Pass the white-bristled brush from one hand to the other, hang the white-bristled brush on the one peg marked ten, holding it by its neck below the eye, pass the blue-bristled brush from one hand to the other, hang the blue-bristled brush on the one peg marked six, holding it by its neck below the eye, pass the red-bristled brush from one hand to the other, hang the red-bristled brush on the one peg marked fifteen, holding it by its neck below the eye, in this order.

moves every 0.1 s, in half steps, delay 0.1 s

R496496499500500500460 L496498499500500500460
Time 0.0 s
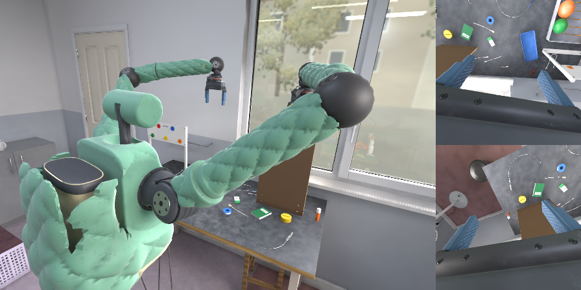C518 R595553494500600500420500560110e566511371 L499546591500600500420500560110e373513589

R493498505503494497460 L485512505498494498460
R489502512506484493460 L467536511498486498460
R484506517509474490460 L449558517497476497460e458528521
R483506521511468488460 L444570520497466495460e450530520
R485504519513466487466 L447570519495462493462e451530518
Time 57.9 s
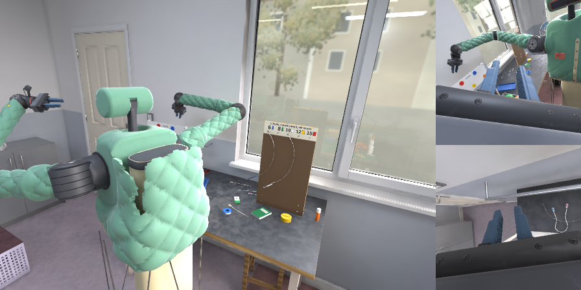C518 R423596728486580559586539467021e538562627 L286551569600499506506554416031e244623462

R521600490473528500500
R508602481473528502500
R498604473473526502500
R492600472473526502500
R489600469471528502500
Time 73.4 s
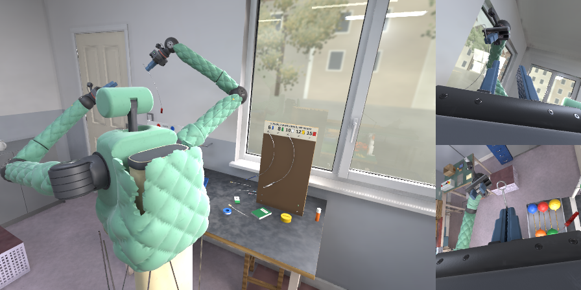C518 R389503622426567505533531589001e536533613 L350521604581442510497479402031e260625504

R472538432506486510500 L576462527478506481500
R478534444505490507500 L569466520481504483500
R485528458503494505500 L555470510488502489500
R490522465502496502500 L540480503493500494500
R493510478 L521486497
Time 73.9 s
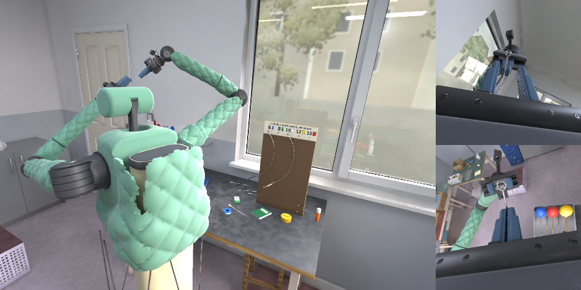C518 R383513609421562501523529593001e537538616 L368513611573433517489464407031e271627519

R496502489500498500500
L501496496
hold
hold
hold
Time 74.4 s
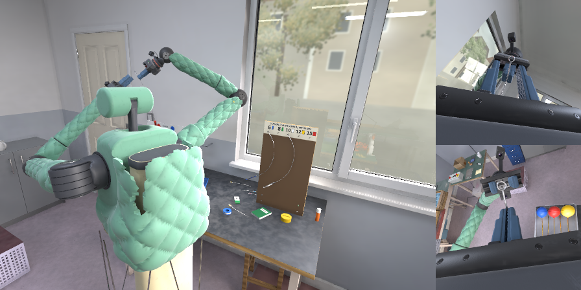C518 R383514607421562500522529593001e536538616 L370513611572433518489463408031e272626521

hold
L501498496
hold
hold
R501498496
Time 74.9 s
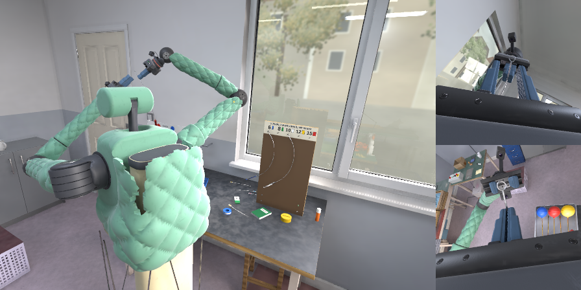C518 R383514607421562500522529593001e537538616 L370513611572433518489463408031e272627521

L501496496
hold
hold
hold
hold
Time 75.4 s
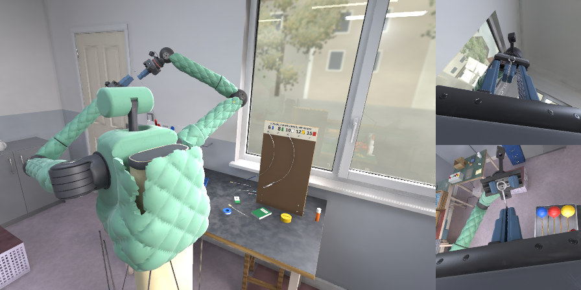C518 R383514607421562500522529593001e537538616 L370513611572433518489463408031e272626521

hold
hold
hold
hold
hold
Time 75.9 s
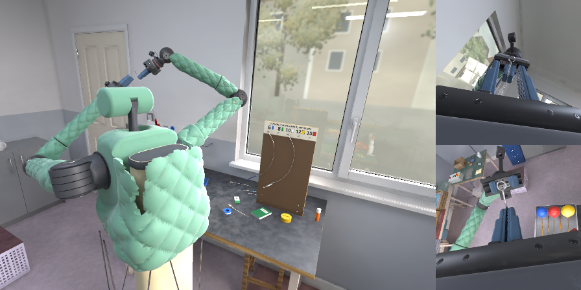C518 R383514607421562500522529593001e537538616 L370513611572433518489463408031e272626521

hold
hold
hold
hold
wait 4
B498500492
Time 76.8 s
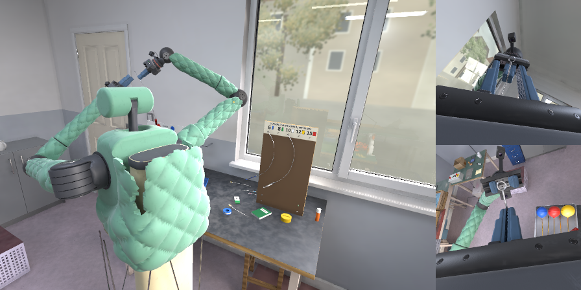C518 R383514607421562500522529593001e537538616 L370513611572433518489463408031e272626521

B495499476
B492499459
B489499447
B487499440
B488499443
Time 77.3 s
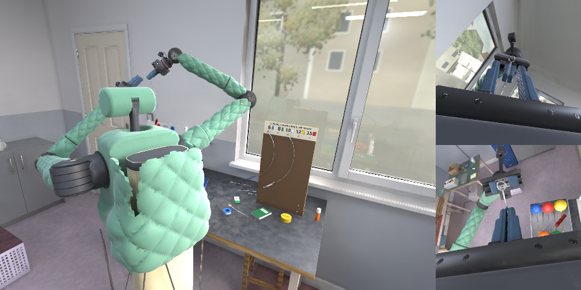C518 R399514610422562508532529590001e554539602 L387513615574433511480463409031e281626536

B490499453
L484498496500500498500 B493499469
B497499487
B499500496
B500500497
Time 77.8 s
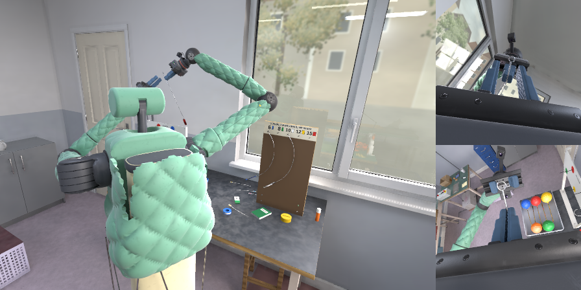C518 R423514609423562519544529585001e573537581 L411512616574433500467464413031e294627552

B499500496
B499499494
B498499492
B498500491
B498500490
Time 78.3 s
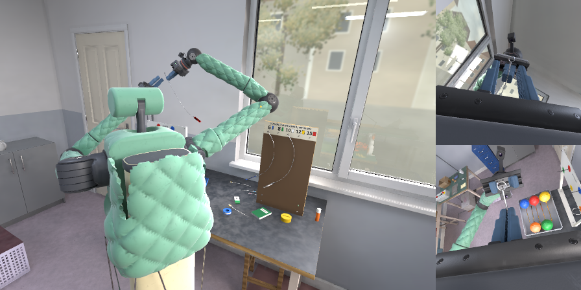C518 R426514609424562520546529584001e577539578 L415513616574433498465463414031e297626555

L491498496 B498500488
B497500486
B497500485
B497499484
B496499483
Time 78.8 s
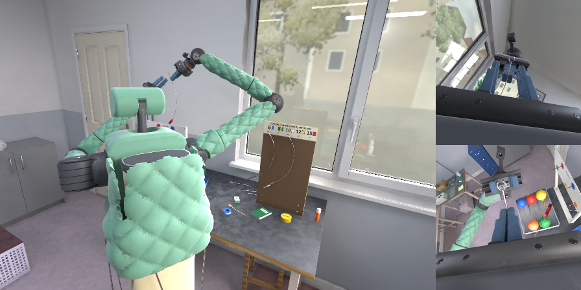C518 R432514608425562524550529582001e582538570 L421513616574433495461463415031e302627560

B496499482
B496500482
B496500482
B496500482
B497499482
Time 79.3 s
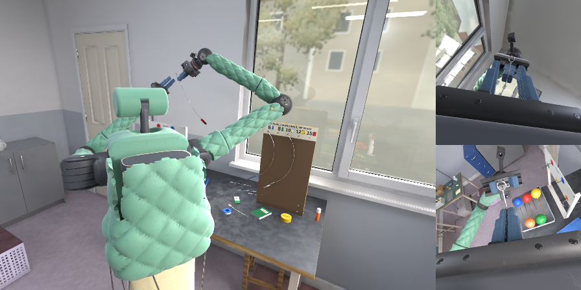C518 R443514606427562528555529579001e590538559 L433513615574433490456463418031e309627566

B496499482
B496499482
B496500482
B497500483
B497500485
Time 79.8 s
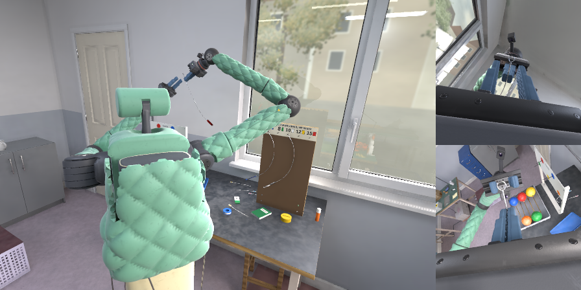C518 R454514604429562533560529575001e597538547 L444513613573433486451463421031e317627573

B497499486
B497499487
B498500488
B498500489
B498500491
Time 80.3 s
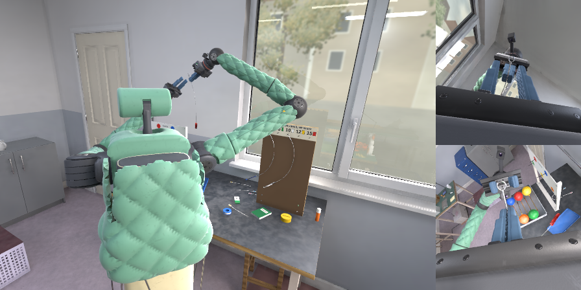C518 R461514602430562537563529572001e601538538 L452513611572433482447463424031e324627577

B498500493
B499500494
B499500496
hold
hold
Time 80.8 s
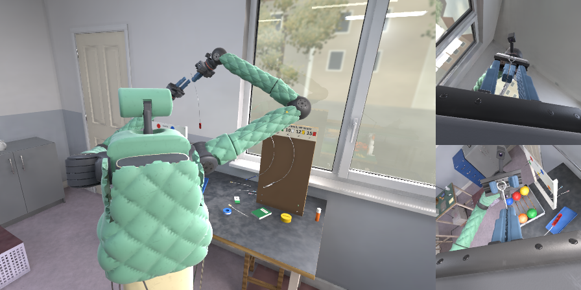C518 R465514600431562539565529570001e604538533 L456513610572433480445463425031e327627579

B500500499
hold
B500500498
B500499498
B499499497
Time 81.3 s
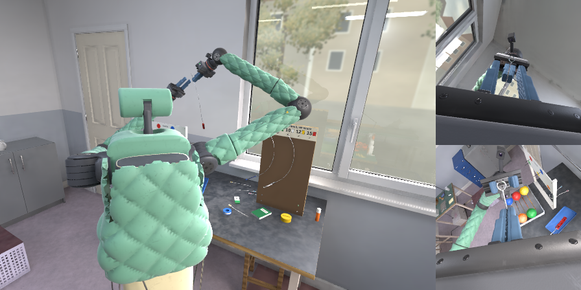C518 R466514600432562539565529570001e604538532 L457513610572433480445463425031e327627580

B499500496
B499500496
B499500495
B499500495
B499500494
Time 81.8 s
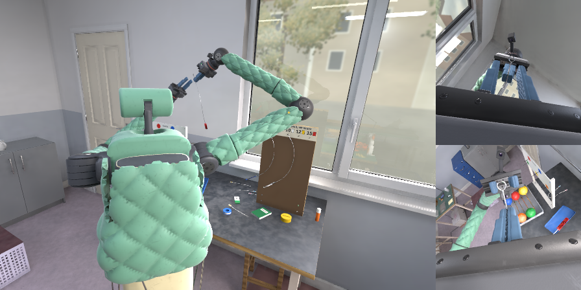C518 R468514599432562540566529569001e605538529 L459513609571433479444463426031e329627581

B499500494
B499500493
B498500493
B498500493
B498499492
